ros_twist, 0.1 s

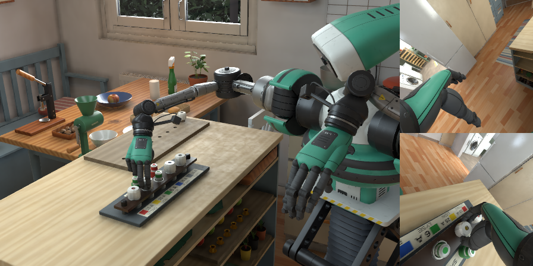R 401 -459 69, 0 -1 -100, 69 72 0, 31, tips 9 22 124, 24 68 125, 6 69 125, -10 43 56, -22 42 51. L 443 170 298, 0 0 -100, -100 0 0, 96, tips 15 12 123, 21 -106 124, 4 -106 125, -13 -107 122, -28 -104 102. Base. Camera 1086 639 747, -59 -72 -38, -77 64 -2

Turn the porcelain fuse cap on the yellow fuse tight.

right_twist: {linear: {x: 0.000, y: 0.000, z: 0.000}, angular: {x: 0.00, y: 0.00, z: 0.00}}
right_gripper: {position: 0.033}
right_thumb: {thumb_x: 0.003, thumb_y: -0.013, thumb_z: 0.001}
right_index: {index_x: 0.000, index_y: 0.000, index_z: 0.000}
right_middle: {middle_x: 0.001, middle_y: 0.011, middle_z: 0.000}
right_ring: {ring_x: 0.000, ring_y: 0.000, ring_z: 0.000}
right_little: {little_x: 0.000, little_y: 0.000, little_z: 0.000}
left_twist: {linear: {x: 0.000, y: 0.000, z: 0.000}, angular: {x: 0.00, y: 0.00, z: 0.00}}
left_gripper: {position: 0.096}
left_thumb: {thumb_x: 0.000, thumb_y: 0.000, thumb_z: 0.000}
left_index: {index_x: 0.000, index_y: 0.000, index_z: 0.000}
left_middle: {middle_x: 0.000, middle_y: 0.000, middle_z: 0.000}
left_ring: {ring_x: 0.000, ring_y: 0.000, ring_z: 0.000}
left_little: {little_x: 0.000, little_y: 0.000, little_z: 0.000}
cmd_vel: {linear: {x: 0.000, y: 0.000}, angular: {z: 0.00}}
